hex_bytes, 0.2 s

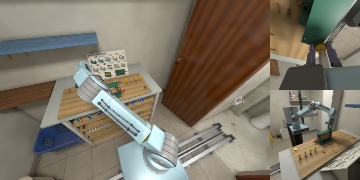R -354 531 540, 0 100 0, 85 0 -53, 27. Base. Camera 1544, 0 72 70, 100 0 0

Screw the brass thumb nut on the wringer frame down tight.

84280F8017FA823DBAC2D800800800
